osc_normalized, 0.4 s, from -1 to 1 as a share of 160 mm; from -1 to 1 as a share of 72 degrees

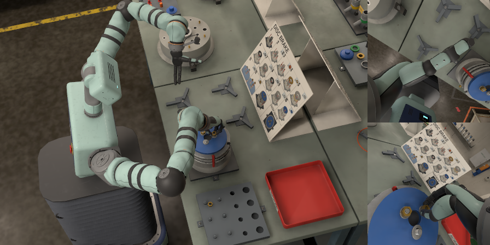R 494 -127 1034, 0 0 -100, 96 28 0, 10, tips 12 28 104, 18 50 105, 4 52 105. L 419 112 1112, -21 -89 -41, 9 -44 89, 71, tips 101 -4 42, 19 -89 104, 4 -85 108. Base. Camera 245 -1159 2545, 8 59 -80, 97 -23 -7

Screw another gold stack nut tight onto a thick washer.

[0.022, 0.003, 0.000, -0.001, -0.001, -0.646, 1.00, 0.006, -0.005, 0.002, 0.000, 0.000, 0.000, 0.000, 0.000, 0.000, 0.000, 0.002, 0.000, 0.000, 0.000, 0.000, -0.77, 0.000, 0.000, 0.000, 0.000, 0.000, 0.000, 0.000, 0.000, 0.000, 0.000, 0.000, 0.000]
